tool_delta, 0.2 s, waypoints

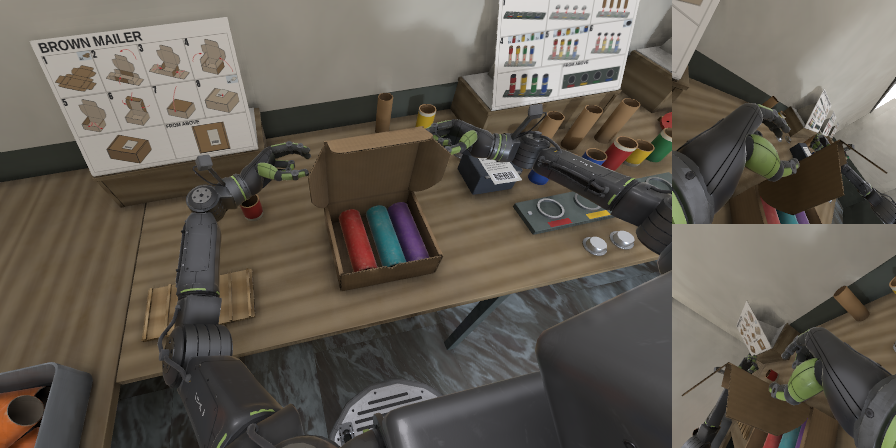R 204 484 572, -92 1 -40, -40 -1 92, 28, tips 15 17 124, 15 76 125, 6 44 74, -10 40 66, -21 39 60. L -85 483 517, 100 0 -1, -1 2 -100, 44, tips 15 -17 124, 23 -76 125, 6 -76 125, -10 -40 66, -21 -39 60. Base. Camera 686, -2 81 59, 100 3 0

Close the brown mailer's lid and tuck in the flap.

R500486513505500501501t500501500i500500500m500500499r500500500l500500500 L499514512495500500501t500500500i500500500m500500500r500500500l500500500 B500500500
